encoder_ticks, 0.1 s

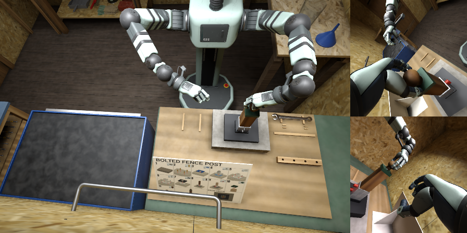R joints 139 37 39 101 -15 -14 -60, 562 -40 357, 31 53 -79, 39 69 61, 20, tips 14 17 90, 14 62 92, 5 36 62, -8 34 56. L joints 133 21 31 52 -6 -84 -76, 577 176 362, 0 0 -100, -1 100 0, 51, tips 13 -7 105, 21 -71 106, 5 -72 106, -8 -35 50. Torso joints 707. Base. Camera 960 -54 1136, -38 -12 -92, -9 99 -9
3626,2474,2486,3196,1881,1892,1370,20,14,17,90,14,62,92,5,36,62,-8,34,56,3562,2292,2400,2638,1975,1091,1181,51,13,-7,105,21,-71,106,5,-72,106,-8,-35,50,707,0,0,2048

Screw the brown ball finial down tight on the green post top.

3626,2474,2486,3196,1880,1891,1370,20,14,16,90,14,62,91,5,37,62,-8,34,55,3561,2292,2401,2636,1975,1090,1182,55,13,-6,105,20,-72,105,5,-73,106,-8,-34,54,707,0,0,2048
